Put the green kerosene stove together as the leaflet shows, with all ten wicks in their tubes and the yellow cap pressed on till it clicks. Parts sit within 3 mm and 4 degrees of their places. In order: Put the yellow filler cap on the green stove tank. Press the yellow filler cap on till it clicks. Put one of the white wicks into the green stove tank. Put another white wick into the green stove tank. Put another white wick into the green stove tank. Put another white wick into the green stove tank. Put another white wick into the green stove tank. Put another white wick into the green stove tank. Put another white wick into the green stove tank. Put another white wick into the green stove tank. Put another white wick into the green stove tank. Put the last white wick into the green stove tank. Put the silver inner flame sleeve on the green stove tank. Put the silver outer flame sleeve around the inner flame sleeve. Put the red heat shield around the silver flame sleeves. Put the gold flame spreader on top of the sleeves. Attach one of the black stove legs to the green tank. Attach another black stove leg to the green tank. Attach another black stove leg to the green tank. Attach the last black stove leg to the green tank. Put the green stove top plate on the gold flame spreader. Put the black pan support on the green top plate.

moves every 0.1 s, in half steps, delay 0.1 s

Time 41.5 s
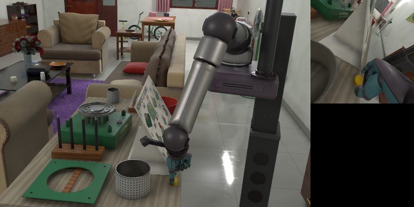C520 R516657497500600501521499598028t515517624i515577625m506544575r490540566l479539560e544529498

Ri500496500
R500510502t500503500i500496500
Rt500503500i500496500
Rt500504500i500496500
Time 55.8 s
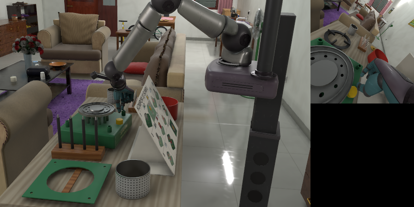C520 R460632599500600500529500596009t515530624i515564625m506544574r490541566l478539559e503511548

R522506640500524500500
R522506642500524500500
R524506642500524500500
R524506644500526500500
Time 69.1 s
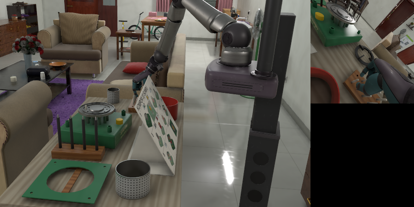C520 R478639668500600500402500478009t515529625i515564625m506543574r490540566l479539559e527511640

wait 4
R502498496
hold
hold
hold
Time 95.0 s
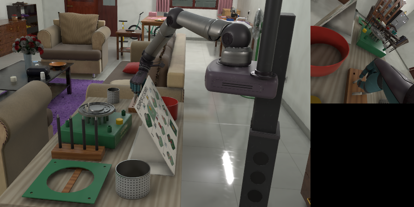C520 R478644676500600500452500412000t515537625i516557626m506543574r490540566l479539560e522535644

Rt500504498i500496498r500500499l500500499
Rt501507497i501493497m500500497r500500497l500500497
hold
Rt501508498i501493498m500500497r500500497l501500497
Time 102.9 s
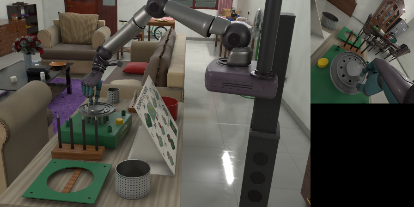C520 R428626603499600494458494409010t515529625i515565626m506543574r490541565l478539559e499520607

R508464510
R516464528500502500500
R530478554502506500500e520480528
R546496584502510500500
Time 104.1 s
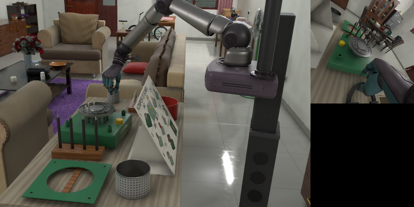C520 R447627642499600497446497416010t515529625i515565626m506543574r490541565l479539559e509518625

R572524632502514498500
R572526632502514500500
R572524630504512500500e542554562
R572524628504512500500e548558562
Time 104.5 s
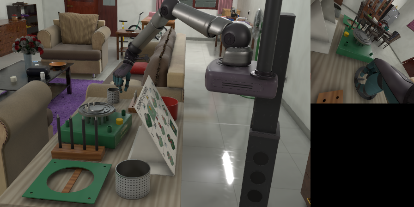C520 R459632665500600498440499420010t515529625i515565626m506543574r490541565l479539559e516526636

R568522618504512498500
R558522602502510498500
R542524574502508500500
R526532546
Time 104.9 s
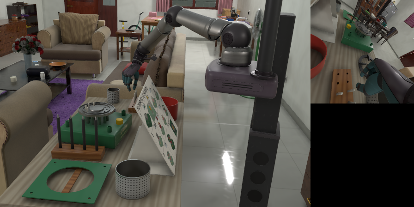C520 R468635683501600499435500424010t515529625i515565626m506543574r490541565l479539559e522535644

R514530522
hold
R504510502
hold
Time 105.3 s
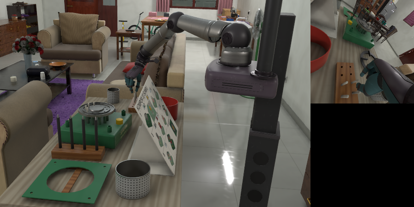C520 R470639686500600500435500424010t515529625i515565626m506543574r490541565l479539559e524540646

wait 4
R500498496
R500498494
hold
hold
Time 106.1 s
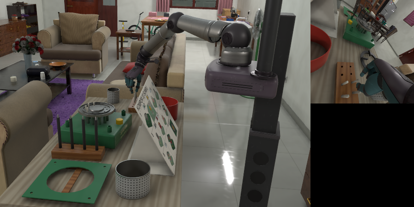C520 R470640685500600500434500424010t515529625i515565626m506543574r490541565l479539559e523540646

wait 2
R500506498500500498500t500506500i500494500
R500514496
R502522496t500506500i500494500
R502524496t500506500i501494500
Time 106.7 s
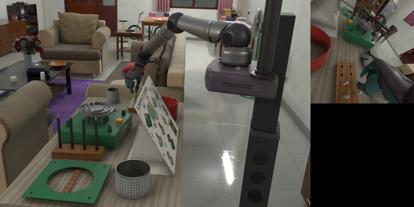C520 R469641685501600500435501424003t515534625i516560626m506543574r490541565l479539559e523542646

R502518498t500505500i501494500
Rt500505500i501494500
Rt500503499i500496499
Rt501507497i501492497m500500498r500500498l500500499
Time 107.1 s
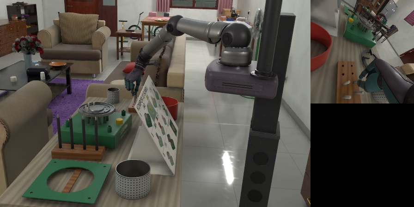C520 R469643685501600500435501424000t515537625i516556627m506543574r490541565l479539559e523544646

Rt501508497m500500497r500500497l501500497
Rt501511497i501491497m500500497
Rt501510497m500500497r500500497l501501498
Rm500500497r500500497l500500498
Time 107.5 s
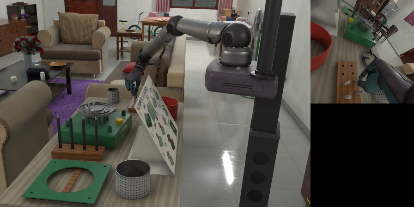C520 R469644685501600500434501424000t515538625i516555626m506543571r490541562l479540556e523544646

R502498498
R502484498i502490497m500500497r500500497l500500498
R502466498
R500442496m500500497r499501498l500501498
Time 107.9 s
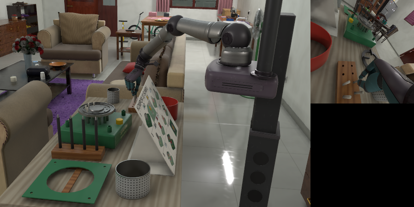C520 R470643685501600500434501424000t515539624i516555626m506543568r490541559l479540554e523544646

R498422490
R490408466e494404480
R478404438t502509498m500501499r500501499l500501499
R464414406498498502500
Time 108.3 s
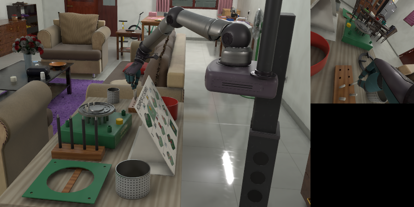C520 R468630682501600500434501425000t515538625i517555626m507544565r490542558l478541553e522529643

R456430384
R452446370498496502500
R450454364e476418434
R450460362498496502500
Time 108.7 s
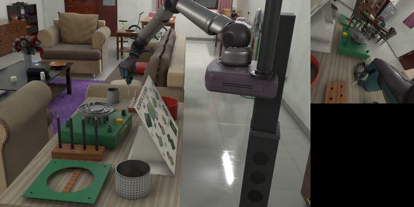C520 R462621666500600499435500424000t515538625i517555626m506544565r490542557l478542552e519517636

R448462360
R448464362498498502500
R448464360498498502500
R448464362496496502500e484454436
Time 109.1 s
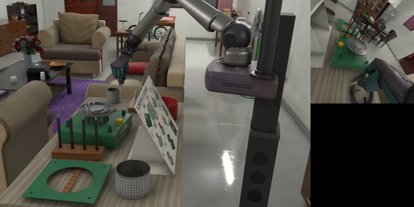C520 R454615645499600499436498423000t515538625i517555626m506544565r490542557l478542552e516506625

R450464362e486458438
R450464362e488462438
R448464362498498502500
R448464362498496502500
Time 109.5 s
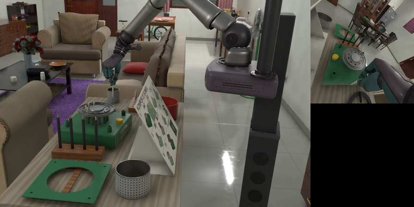C520 R446610623499600497438497422000t515538625i517555626m506544565r490542557l478542552e514499615

R448464362
R448462362498496502500
R450464364498498502500e488482438
R452470372498498504500
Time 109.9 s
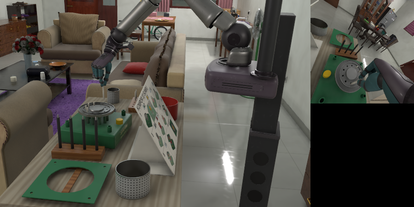C520 R437604599498600496439496421000t515538625i517555626m506544565r490542557l478542552e512493602

R458480384
R466510408498498502500
R476538434
R488556460
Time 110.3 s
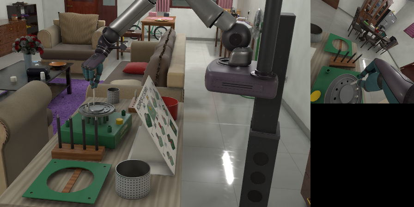C520 R431603584497600496440494420000t515538625i517555626m506544565r490542557l478542552e510493596

R496556480
R500538494
Rt503509497
hold
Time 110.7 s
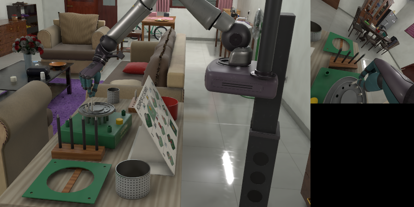C520 R430611581497600495440494420000t515538625i517555626m506544565r490542557l478542552e506498595

hold
hold
hold
hold
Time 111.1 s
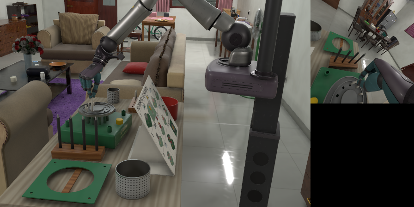C520 R430611581497600495440494420000t516538625i517555626m506544565r490542557l478542552e506499595

hold
hold
R504498504
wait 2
R506506504500500502500
R506512504502500504500
R506518504
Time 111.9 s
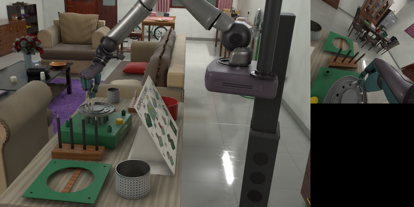C520 R430612581497600495440494420000t516538625i517555626m506544565r490542557l478542552e506498595

R504516502
R504512502
R504508500
hold
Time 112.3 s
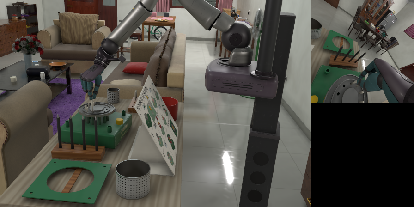C520 R430614582495600496440494420000t516539625i517555626m506544565r490542557l478542552e506499596

hold
hold
R504502500
R504496502
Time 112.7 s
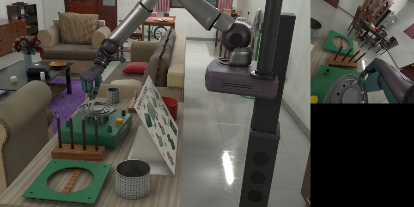C520 R430614581495600496440494420000t516539625i517555626m506544565r490542557l478542552e506499596

R504492502t501508498
R504488500
hold
hold
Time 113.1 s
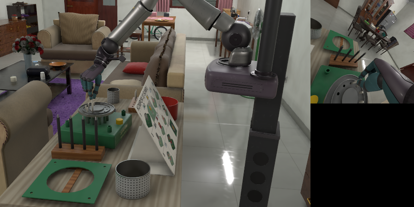C520 R430613581495600496440494420000t516538625i517555626m506544565r490542557l478542552e506499596

hold
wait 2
R502502500
R502506500e498508508
R502510500
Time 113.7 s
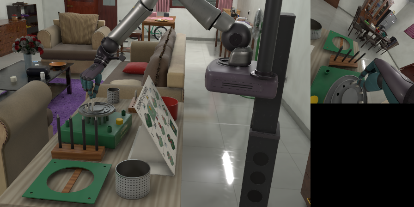C520 R430613581495600496440494420000t516538625i517555626m506544565r490542557l478542552e506499596

R502510500
hold
hold
hold
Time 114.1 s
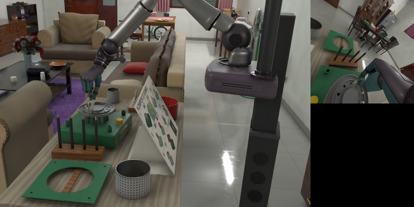C520 R430614581495600496440494420000t516538625i517555626m506544565r490542557l478542552e506500597

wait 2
R502512502
R502524500
R502542500
R502554500
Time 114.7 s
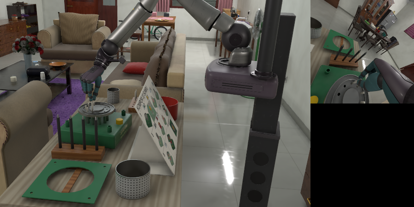C520 R430616581495600496440494420000t516538625i517555626m506544565r490542557l478542552e505501597

R502552502
R504546502
R504528502
R504514500500500500500
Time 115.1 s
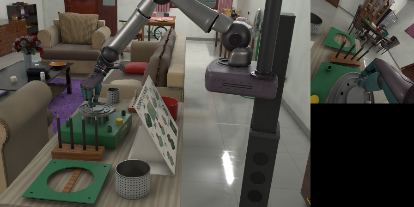C520 R430624581495600496440494420000t516538625i517555626m506544565r490542557l478542552e502507599

hold
hold
hold
hold
Rt500505499i500495499
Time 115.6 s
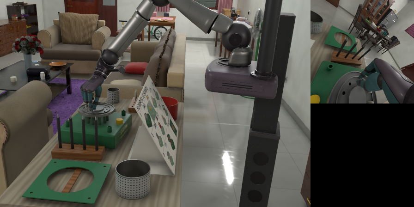C520 R430626581495600496440494420000t516538625i517555626m506544565r490542557l478542552e502507599

R502498502t499500500i500499500
Rt500498500i500502500
Rt500496500i500504500
Rt500491499i499511499m500500502r500500502l500500501
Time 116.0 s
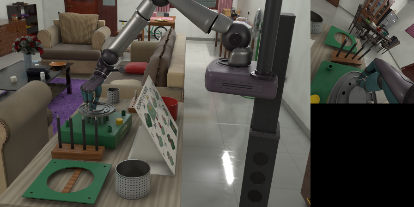C520 R430626581495600496440494420000t515536626i517555627m506544565r490542557l478542552e502507599

Rt500491499i498514498m500499505l500498504
Rt500495499i499509498m500500506r500498506l500499503
Ri499502499m500500502r500499505l501498505
Rt500501500m500500502r500500504
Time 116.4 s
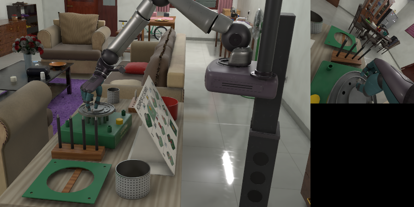C520 R430626581495600496440494420012t515528624i515567625m507544570r490541562l478540555e502507599

Rm500500502r500500502l501499503
Rr500500502
Ri500499500m500500502l500500501
R502490500m500500502r500500501
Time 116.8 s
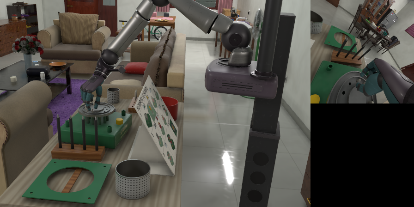C520 R430626581495600496440494420011t515529625i515565625m507544572r490541565l479539559e502507599

R502474502
R508464510m499500502
R516464528
R530476554m500500501e520480528
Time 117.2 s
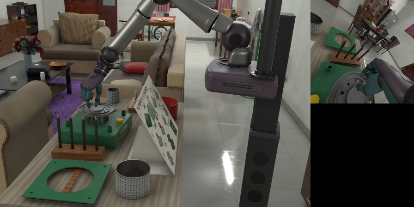C520 R431621582495600496440494420010t515529625i515565625m506543574r490541566l478539559e503504598

R544494586500502498500e522490546
R556506610e524498560
R564516624502502498500e524504564
R568518630502502498500e526508566
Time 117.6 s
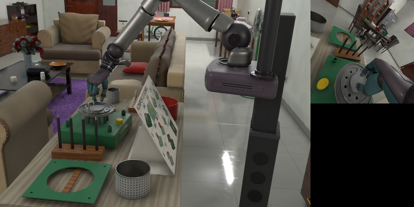C520 R437621594496600496440495420010t515529625i515565625m507543574r490541566l478539559e506503604

R568520632502502498500e526512566
R570520634502504498500
R570520634
R570518634
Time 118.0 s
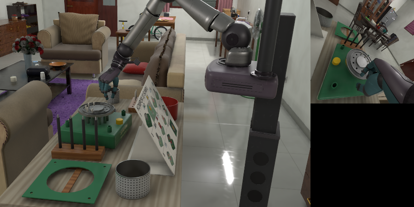C520 R446624615497600497438496421010t515529625i515565625m507543574r490541566l478539559e510504614

R568518634500502498500
R570520634502502498500e528532564
R568520634502504498500e530534564
R570520632502504498500e530540564
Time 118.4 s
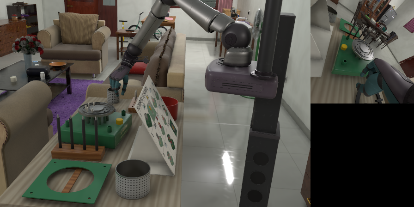C520 R458628638498600498437497422010t515529625i515565625m507543574r490541566l478539559e515509626

R570520634e530544562
R570520632502502498500e530550560
R570520634502502498500e532554560
R568520632502502498500e536560560
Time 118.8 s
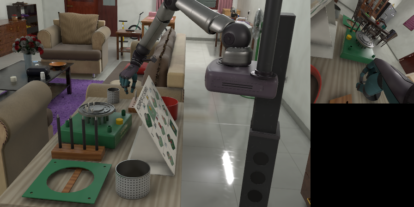C520 R466631657498600499436498423010t515529625i515565625m507543574r490541566l478539559e518514633

R568518630502504498500
R562518618
R554518602502502498500
R540522574
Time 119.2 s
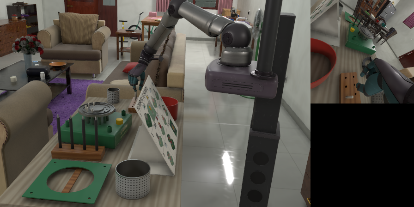C520 R477634679499600499435499424010t515529625i515565625m507543574r490541566l478539559e525526644

R526530546
R514530522
hold
hold
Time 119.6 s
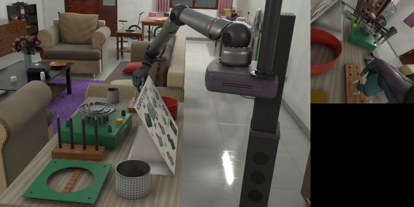C520 R480639685500600499435499424010t515529625i515565625m507543574r490541566l478539559e526533647

hold
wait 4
R500498494
hold
hold
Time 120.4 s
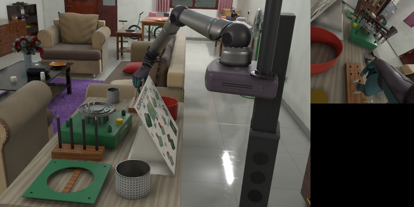C520 R480639685500600500435500424010t515529625i515565625m507543574r490541566l478539559e526533647

hold
hold
R500508498500502500500t500505500i501496500
R500518496500502498500
R500526496t499505500i500496500
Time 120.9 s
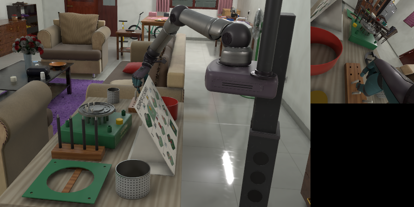C520 R480639684500600500435500424009t515530625i515564625m507543574r490541566l478539559e526533647

R500528496t500505500i500496500
R500520498t500505500i500496500
Rt500505500i500496500
R502504498t500505500i501496500
